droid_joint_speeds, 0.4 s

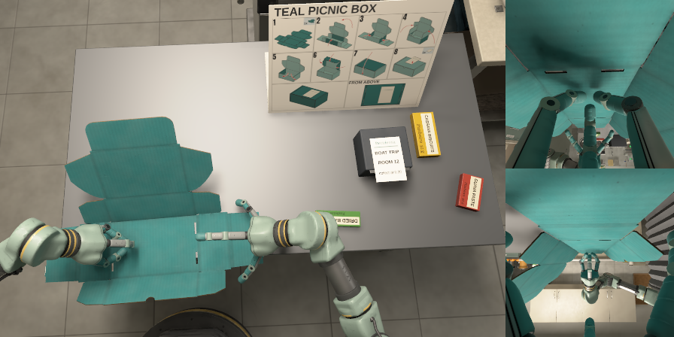R joints 45 50 -38 92 -91 90 29, 495 -183 69, 0 87 -50, -87 25 43, 142, tips 0 -108 127, 95 55 129, -95 55 129. L joints 71 36 -72 102 -117 88 66, 495 67 31, 0 -47 -88, 87 44 -23, 13, tips 0 15 146, 12 -7 146, -13 -7 146. Torso joints 334. Base. Camera 419 -253 1016, 25 -1 -97, -5 -100 0

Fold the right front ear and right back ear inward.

[0.04, -0.13, -0.11, 0.04, -0.14, -0.06, 0.10, 0.00, 0.000, 0.000, 0.000, 0.000, 0.000, 0.000, 0.000, 0.000, 0.000, -0.09, 0.09, 0.00, 0.04, -0.02, -0.07, 0.00, 0.89, 0.000, 0.000, 0.000, 0.000, 0.000, 0.000, 0.000, 0.000, 0.000, 0.000, 0.000, 0.000, 0.000]
